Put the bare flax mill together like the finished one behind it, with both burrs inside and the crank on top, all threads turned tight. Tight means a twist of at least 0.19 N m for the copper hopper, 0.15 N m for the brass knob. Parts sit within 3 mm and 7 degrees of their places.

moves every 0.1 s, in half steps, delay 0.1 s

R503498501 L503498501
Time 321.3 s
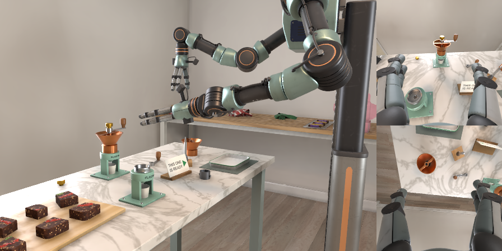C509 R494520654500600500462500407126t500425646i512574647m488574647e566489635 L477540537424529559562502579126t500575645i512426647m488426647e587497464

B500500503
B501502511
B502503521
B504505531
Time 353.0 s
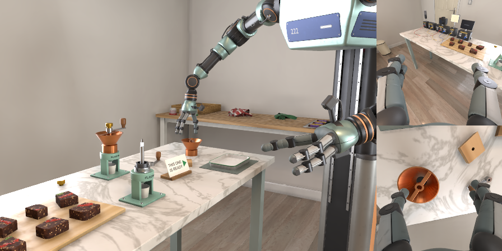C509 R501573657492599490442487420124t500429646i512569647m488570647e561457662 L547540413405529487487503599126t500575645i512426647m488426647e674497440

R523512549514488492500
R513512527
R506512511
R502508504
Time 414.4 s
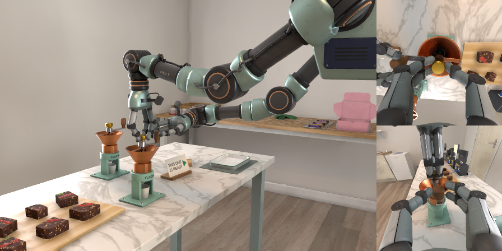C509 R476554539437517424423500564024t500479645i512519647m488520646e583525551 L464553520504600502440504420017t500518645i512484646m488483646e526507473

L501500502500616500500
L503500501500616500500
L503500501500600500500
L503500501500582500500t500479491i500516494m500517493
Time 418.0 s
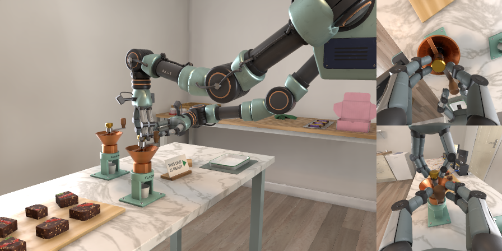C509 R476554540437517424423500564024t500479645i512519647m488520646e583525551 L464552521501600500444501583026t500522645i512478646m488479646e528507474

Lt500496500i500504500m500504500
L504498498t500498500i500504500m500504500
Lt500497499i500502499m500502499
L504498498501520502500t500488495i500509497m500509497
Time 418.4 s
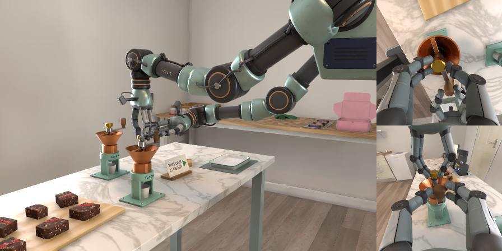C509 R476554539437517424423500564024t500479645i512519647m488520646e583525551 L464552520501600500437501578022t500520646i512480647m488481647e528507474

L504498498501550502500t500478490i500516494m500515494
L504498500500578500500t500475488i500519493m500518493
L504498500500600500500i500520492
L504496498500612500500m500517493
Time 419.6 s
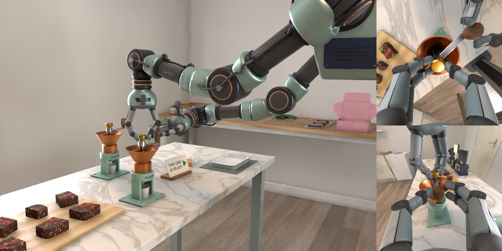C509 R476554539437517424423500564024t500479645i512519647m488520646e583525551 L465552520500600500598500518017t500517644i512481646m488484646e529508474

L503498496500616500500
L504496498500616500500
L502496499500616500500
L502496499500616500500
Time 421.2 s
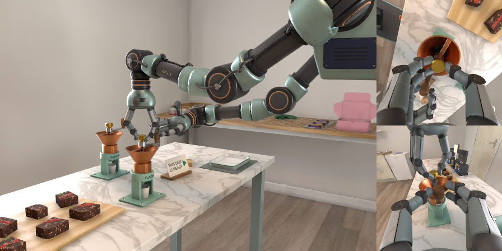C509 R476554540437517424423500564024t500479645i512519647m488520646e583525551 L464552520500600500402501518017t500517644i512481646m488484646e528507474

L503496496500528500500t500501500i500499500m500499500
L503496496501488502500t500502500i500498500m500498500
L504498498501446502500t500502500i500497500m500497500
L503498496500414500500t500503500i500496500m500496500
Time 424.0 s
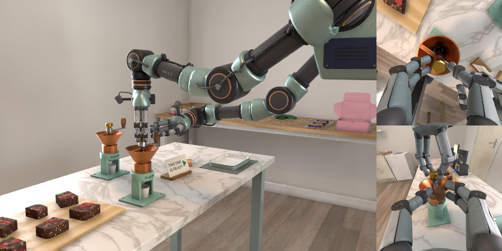C509 R476554540437517424423500564024t500479645i512519647m488520646e583525551 L465552520500600500483500599032t500525645i512476647m488476646e528508474

L502496499500418500500
L502496499500446500500t500496500i500505500m500505500
Lt500496500i500505500m500505500
Lt500496500i500505500m500505500
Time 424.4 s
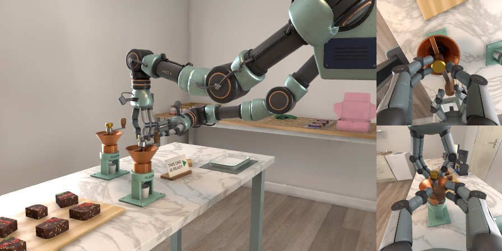C509 R476554539437517424423500564024t500479645i512519647m488520646e583525551 L464552521501600500438500578024t500521645i512481647m488480646e528507474

L503498496500500500500t500499500i500501500m500501500
Lt500490496i500508497m500508497
L504500498500520500500t500480491i500515494m500514494
L503498501500550500500t500475488i500519492m500519492
L504498500500580500500t500477489i500519492
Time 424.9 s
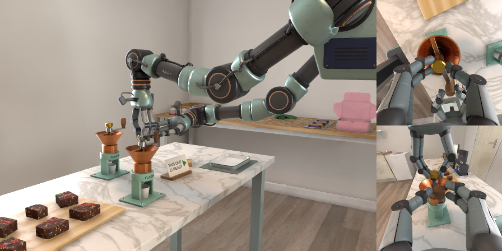C509 R476554539437517424423500564024t500479645i512519647m488520646e583525551 L464552520501600500441500581019t500519645i512483647m488483646e528507474

L504498498501602502500i500520492m500518493
L504496498501612502500
L504496498500616500500t500477490
L505496497502614499500
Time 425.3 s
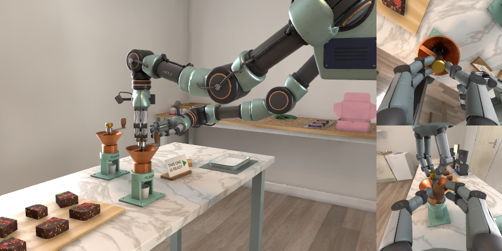C509 R476554540437517424423500564024t500479645i512519647m488520646e583525551 L465552521500600500497500600017t500518644i512483646m488484646e528508474

L505496497502616499500
L503496496500614500500
L504496498500614500500
L504498498502614499500
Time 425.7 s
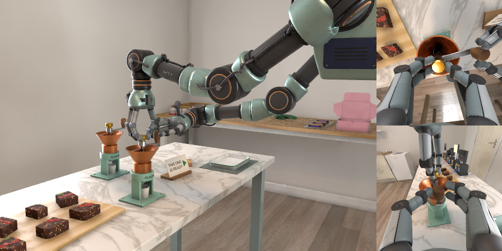C509 R476554539437517424423500564024t500479645i512519647m488520646e583525551 L465552520501600500582500558017t500518645i512483646m488484646e528508474

L504498495502618499500
L503496496501614502500
L503498496501614502500
L503498496500618500500
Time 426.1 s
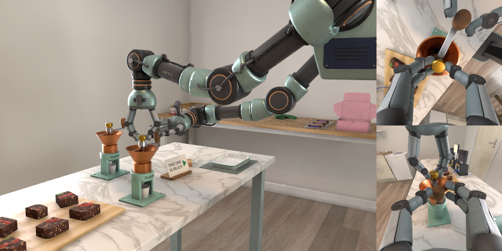C509 R476554539437517424423500564024t500479645i512519647m488520646e583525551 L465552520500600500597500476017t500518645i512483646m488484646e529508474

L501496497500618500500
L501496497502614499500
L501498497502614499500
L501498497500616500500
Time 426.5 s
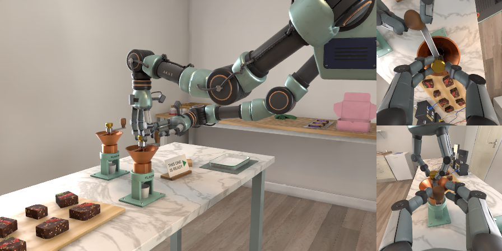C509 R476554539437517424423500564024t500479645i512519647m488520646e583525551 L465552520500600500553500415017t500518645i512483646m488484646e528509474

L502496499500614500500
L502496499500616500500
L502498499500616500500
L502498499500614500500
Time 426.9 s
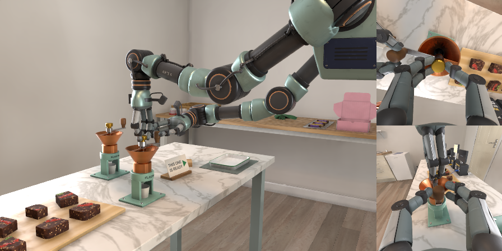C509 R476554539437517424423500564024t500479645i512519647m488520646e583525551 L465553520501600500469500405017t500518645i512483647m488484646e528508474

L502496499502618499500
L502496499502616499500
L502498499501614502500
L502498499501602502500
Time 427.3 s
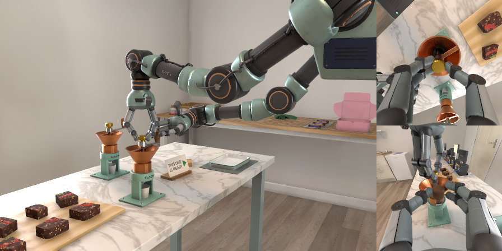C509 R476554540437517424423500564024t500479645i512519647m488520646e583525551 L464553520501600500407501462017t500518645i512483647m488484646e528508474

L504496500500582500500t500480490i500519492m500515494
L504496498500554500500t500491497i500509497m500507498
L502496499500528500500t500501500i500499500m500499500
L503498496500488500500t500502500i500498500m500498500
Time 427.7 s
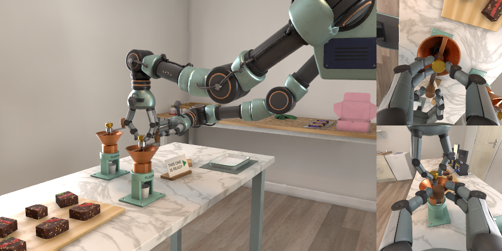C509 R476554539437517424423500564024t500479645i512519647m488520646e583525551 L464553520500600500406500533018t500518645i512483647m488484646e528508474

L503498496500446500500t500502500i500497500m500497500
L503498496500414500500t500503500i500496500m500496500
L503498496500394500500t500505500i500494500m500495500
L503498496500388500500i500495500
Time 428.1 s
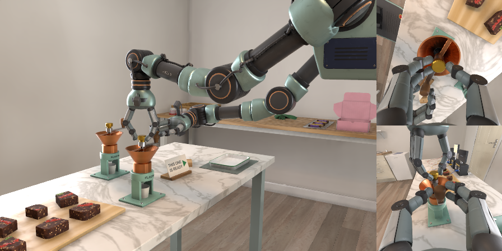C509 R476554539437517424423500564024t500479645i512519647m488520646e583525551 L464552520500600500400500510023t500521645i512480647m488481646e528508474

L504498498500384500500i500497500m500497500
L504498498500384500500
L505498497500386500500
L505498497500384500500
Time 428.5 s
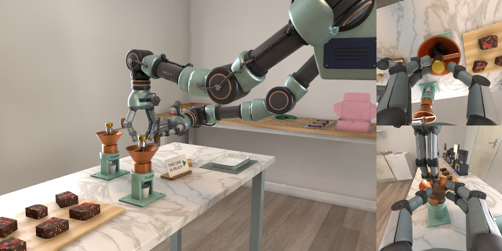C509 R476554540437517424423500564024t500479645i512519647m488520646e583525551 L464553520500600500434500425033t500526645i512475647m488476646e528508474

L504498498500386500500
L504496498500384500500
L504496498500384500500
L504498498500382500500
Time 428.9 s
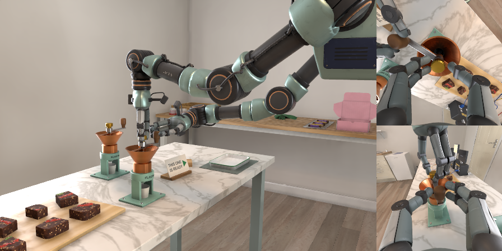C509 R476554540437517424423500564024t500479645i512519647m488520646e583525551 L465552520500600500514500401033t500526645i512475647m488476646e528508474

L504498500500384500500
L504498500500382500500
L503498501500384500500
L503498501500386500500
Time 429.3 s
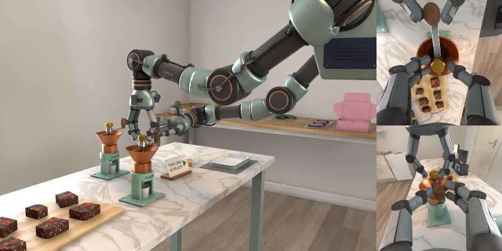C509 R476554539437517424423500564024t500479645i512519647m488520646e583525551 L465553520500600500586500448033t500526645i512475647m488476646e529509474

L503496501500388500500
L502498499500384500500
L502498499500384500500
L502498499500386500500
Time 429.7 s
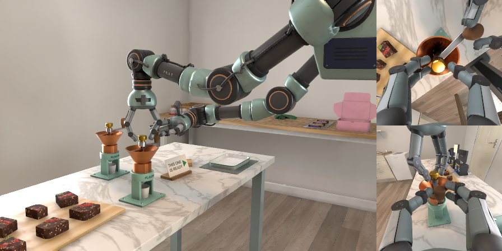C509 R476554540437517424423500564024t500479645i512519647m488520646e583525551 L465552520500600500595500532033t500526645i512475647m488476646e529508474

L502498499500386500500
L502498499498384501500
L500498500498386501500
L500496500500386500500
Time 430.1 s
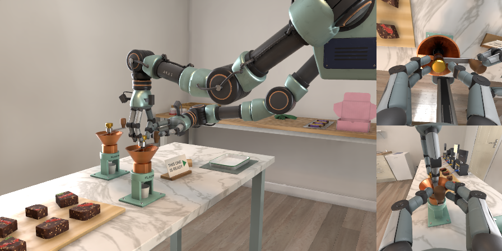C509 R476554539437517424423500564024t500479645i512519647m488520646e583525551 L465553520500600500536500593033t500526645i512475647m488476646e528508474

L501498497500384500500t500499501i500502500m500501501
L503498496500400500500t500496501i500506500m500504501
L503498496500416500500t500496500m500505500
L501498497500448500500t500494500i500506500m500506500
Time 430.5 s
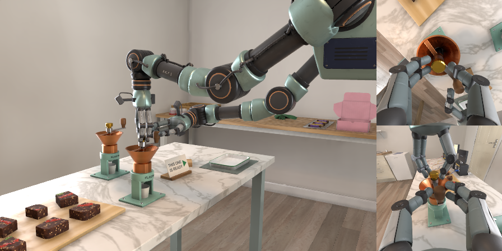C509 R476554540437517424423500564024t500479645i512519647m488520646e583525551 L464553521500600500464500593032t500525645i512476647m488476647e528508474

Lt500494500i500506500m500506500
Lt500495500i500506500m500506500
Lt500498499i500502499m500502499
Lt500489495i500509496m500509496
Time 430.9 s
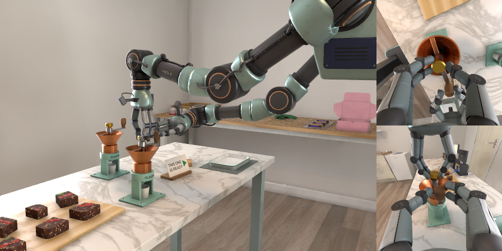C509 R476554539437517424423500564024t500479645i512519647m488520646e583525551 L464552521500600500437500578021t500520646i512483647m488482648e528507474

L504498498500520500500t500479490i500515493m500516493
L504498498500550500500t500474488i500519492m500520492
L504496500500578500500
L504496500500600500500
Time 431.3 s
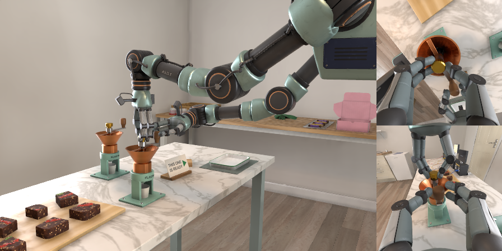C509 R476554540437517424423500564024t500479645i512519647m488520646e583525551 L464553521501600500459501591017t500518645i512484646m488483646e528507474

L504496498502612499500
L505496497502614499500m500520492
L505496497503614501500
L505496497501618502500
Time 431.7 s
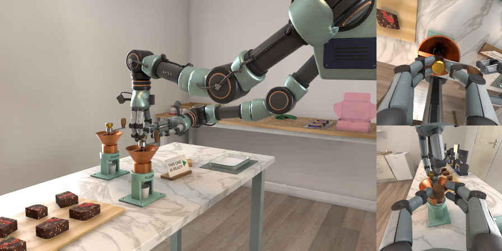C509 R476554539437517424423500564024t500479645i512519647m488520646e583525551 L465553520501600500529500596017t500518645i512484646m488483646e528508474

L504496498500614500500
L504496498500614500500
L503496496502614499500
L504496495502616499500
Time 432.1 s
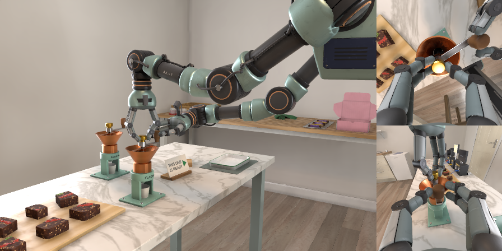C509 R476554540437517424423500564024t500479645i512519647m488520646e583525551 L465553520500600500596500529017t500518645i512484646m488483646e529508474

L503496496502616499500
L503496496500616500500
L501496497500614500500
L503496496502614499500
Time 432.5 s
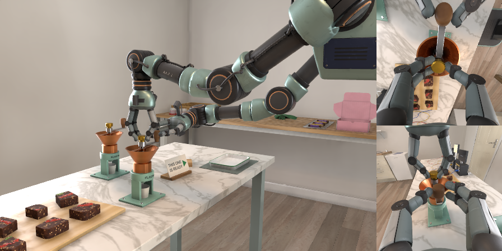C509 R476554539437517424423500564024t500479645i512519647m488520646e583525551 L465553520500600500584499446017t500518645i512484646m488483646e529508474

L503496496502618499500
L501496497500616500500
L501496497500616500500
L501496497500616500500
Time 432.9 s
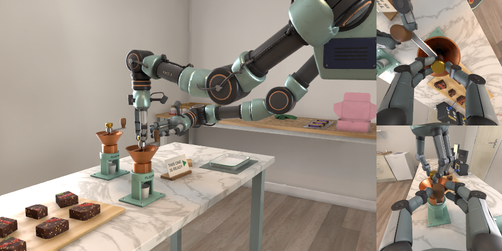C509 R476554540437517424423500564024t500479645i512519647m488520646e583525551 L465553520501600500523500403017t500518645i512484646m488483646e528508474

L501498497500616500500
L501496497502614499500
L502496499502616499500
L502496499501616502500
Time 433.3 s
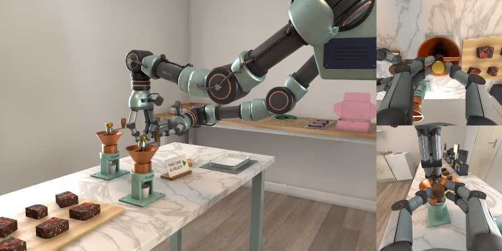C509 R476554540437517424423500564024t500479645i512519647m488520646e583525551 L464553520501600500433501426017t500518645i512484646m488483646e528508474

L502496499501616502500
L502496499500614500500
L502496499500604500500
L503496501500584500500t500479490i500517493m500518493
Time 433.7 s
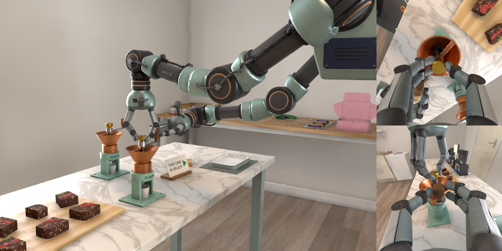C509 R476554540437517424423500564024t500479645i512519647m488520646e583525551 L464553520500600500400500503017t500518645i512484646m488483646e528508474

L504496498500554500500t500490496i500508497m500508497
L504496498500528500500t500501500i500499500m500499500
L504498498500488500500t500502500i500498500m500498500
L504496498500448500500t500502500i500497500m500497500
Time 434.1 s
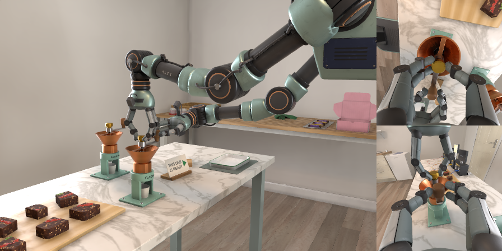C509 R476554540437517424423500564024t500479645i512519647m488520646e583525551 L464553520501600500407501536019t500519645i512483646m488482647e528507474

L503496496500418500500t500503500i500496500m500497500
L503498496500400500500t500505500i500494500m500495500
L503500496500390500500
L503498496500390500500m500497500
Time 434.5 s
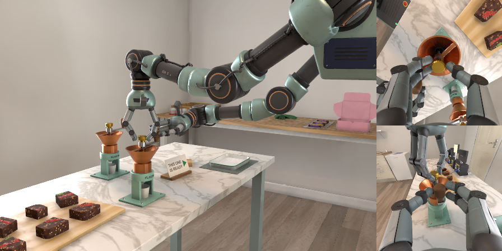C509 R476554539437517424423500564024t500479645i512520647m488520646e583525551 L464553520501600500402501482027t500523645i512479646m488478647e528508474

L503498496500390500500
L505498497498388501500
L505498497498388501500
L504498498500390500500
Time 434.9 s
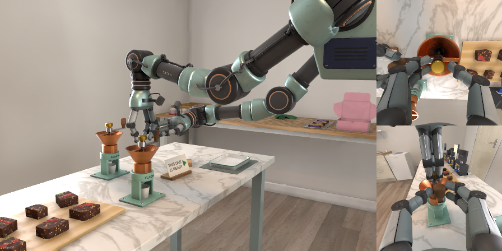C509 R476554539437517424423500564024t500479645i512520647m488520646e583525551 L464553520500600500447500415033t500526645i512475646m488476647e528508474

L504498498500390500500
L504498498500390500500
L504496500500388500500
L504498500500388500500
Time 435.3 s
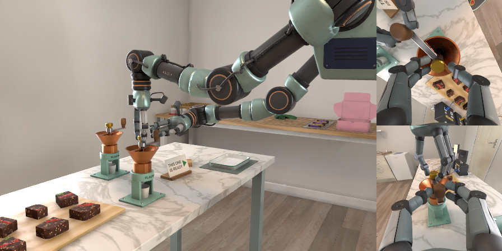C509 R476554540437517424423500564024t500479645i512520647m488520646e583525551 L465553520500600500527500404033t500526645i512475646m488476647e528508474

L504498500500390500500
L504498500500390500500
L502496499500390500500
L502498499498388501500
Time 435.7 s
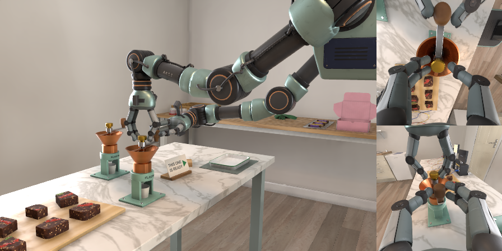C509 R476554540437517424423500564024t500479645i512520647m488520646e583525551 L465553520501600500589499455033t500526645i512475646m488476647e529508474

L502498499498388501500
L503498501500388500500
L503496501500390500500
L502498499500392500500t500499500i500501500m500502500
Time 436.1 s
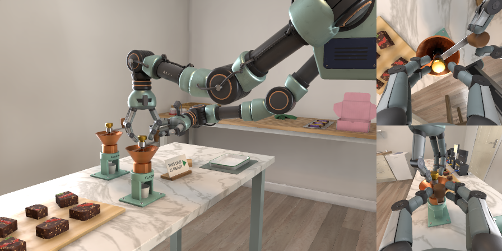C509 R476554540437517424423500564024t500479645i512520647m488520646e583525551 L465553520501600500593499537033t500526645i512475646m488476647e528508474

L502498499500402500500t500496500i500505500m500505500
L502498499500420500500
L502498499498452501500t500496500i500505500m500505500
L502498499498480501500t500496500i500505500m500505500
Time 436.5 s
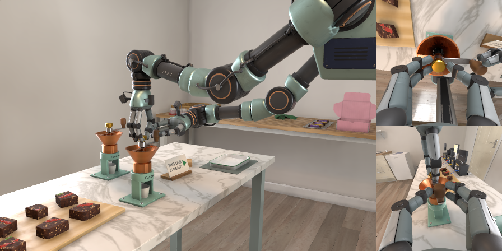C509 R476554539437517424423500564024t500479645i512520647m488520646e583525551 L465553521501600500546499589027t500523645i512479647m488479647e528508474

Lt500496500i500505500m500505500
Lt500498500i500505500m500505500
Lt500494498i500505498m500505498
L504498498502522499500t500485494i500511495m500512495
L504498498502550499500t500476489i500518492m500518492
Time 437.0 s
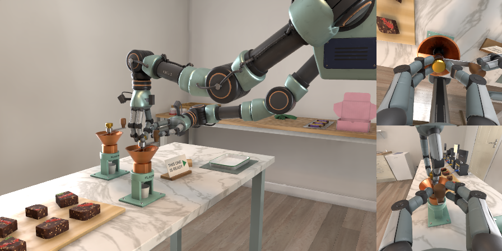C509 R476554539437517424423500564024t500479645i512520647m488520646e583525551 L465553521500600499538500593021t500520646i512482647m488482647e528507474

L504498498501576502500t500476488i500518492m500518492
L504496498501598502500t500476488i500519492m500519492
L504496495500610500500
L504496495500614500500t500477489
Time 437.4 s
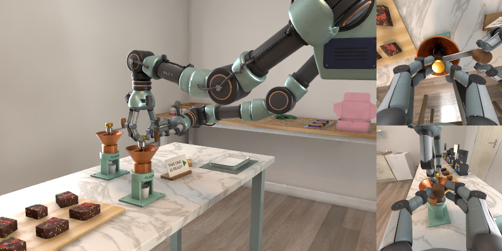C509 R476554539437517424423500564024t500479645i512520647m488520646e583525551 L465553520500600500573500568017t500518645i512483646m488484646e529508474

L503496496500612500500
L503496496502612499500
L503496496502612499500
L503496496500614500500
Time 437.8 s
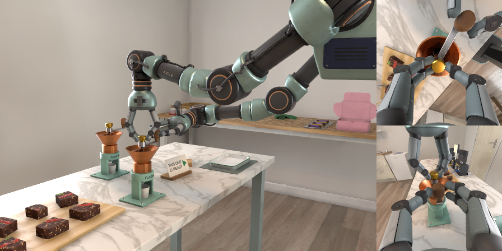C509 R476554540437517424423500564024t500479645i512520647m488520646e583525551 L465553520500600500598500480017t500518644i512483646m488484646e529509474

L501496497500612500500
L502496499500614500500
L501496497500612500500
L501496497502612499500
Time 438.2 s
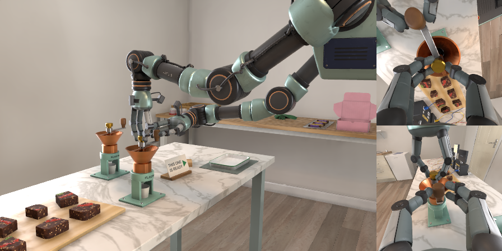C509 R476554539437517424423500564024t500479645i512520647m488520646e583525551 L465553520500600500558500418017t500518644i512483646m488484646e528508474

L501496497502610499500
L501496497500612500500
L502496499500602500500
L504496498500580500500
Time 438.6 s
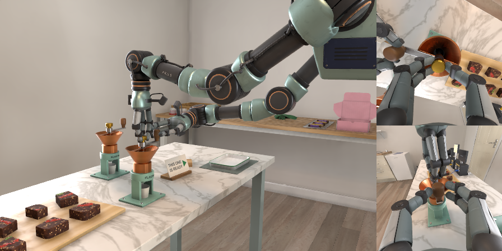C509 R476554539437517424423500564024t500479645i512520647m488520646e583525551 L464553520501600500478500403017t500518644i512483646m488484646e528508473

L504496498500566500500
L504496498500558500500
L502496499500552500500
Rt500502500 L504496498500552500500
